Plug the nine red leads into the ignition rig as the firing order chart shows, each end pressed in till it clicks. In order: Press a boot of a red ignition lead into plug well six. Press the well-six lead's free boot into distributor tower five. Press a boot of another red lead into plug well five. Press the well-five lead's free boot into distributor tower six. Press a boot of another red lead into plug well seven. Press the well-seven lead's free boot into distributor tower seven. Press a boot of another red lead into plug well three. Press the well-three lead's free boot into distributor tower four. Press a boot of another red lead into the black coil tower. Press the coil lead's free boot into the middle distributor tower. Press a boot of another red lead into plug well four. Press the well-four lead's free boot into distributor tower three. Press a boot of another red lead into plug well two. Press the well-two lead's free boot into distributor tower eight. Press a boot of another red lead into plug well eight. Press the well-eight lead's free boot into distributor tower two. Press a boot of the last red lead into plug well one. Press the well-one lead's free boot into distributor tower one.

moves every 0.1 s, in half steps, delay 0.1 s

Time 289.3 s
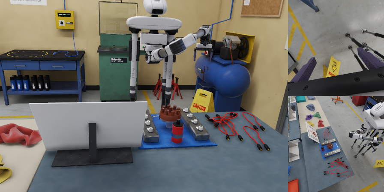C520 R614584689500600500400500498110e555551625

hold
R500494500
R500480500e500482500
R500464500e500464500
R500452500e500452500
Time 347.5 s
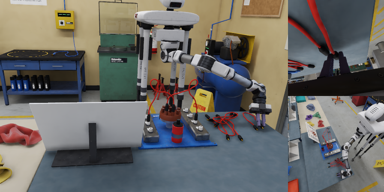C520 R669644542490577438599499483015e591566584

R395462465557526488500
R391466463561528484500
R395468465557532480500e391502465
R400470467553538478500e400502477
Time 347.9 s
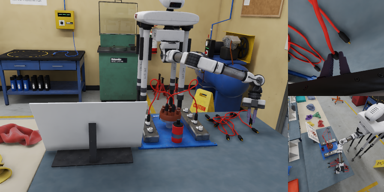C520 R650638535490595471594499467015e573564577

R410472470545544477500
R420474469539548477500
R430474473531554478500
R440478476525558478500
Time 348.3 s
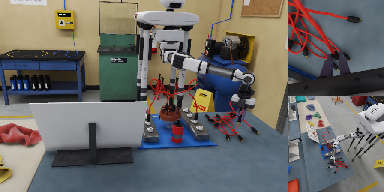C520 R632632529502600502579499438015e554566573

R449478479519560481500e428502501
R455480483515562481500
R461482485511562481500
R465484484507564484500
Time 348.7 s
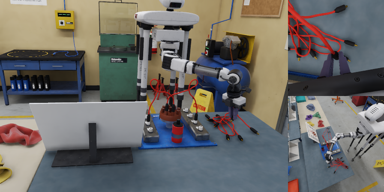C520 R622628525520598509545499411015e539567573

R469484484505564486500e433490512
R471484486503564486500
R475484488501564488500
R477486489499564490500
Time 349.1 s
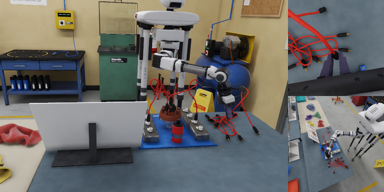C520 R615624522532595500500500400015e525566575

R481486489497566492500e459474515
R481486489497566492500e463466516
R481486489497566492500e475460514
R481486489495566492500e481458513
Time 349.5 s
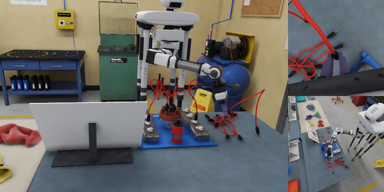C520 R611621520534592482455500411015e516561578

R481486489496566494500e491460511
R479486489496566494500e497458510
R475488488494566494500e503460508
R473488488492566495500e507460508
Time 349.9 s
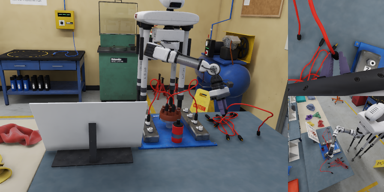C520 R607619517526590465419500441015e513553581

R467490488490566497500
R459490487488564497500
R443494484484562497500
R423498481478560497500
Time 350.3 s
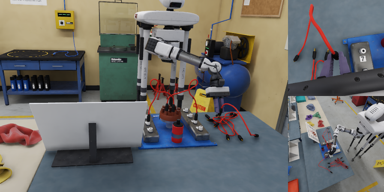C520 R599617515508586450401500484015e515546582

R407510482474552500500e468516508
R403520482474538502500e459524511
R425534487482524501500
R459542493490512503500
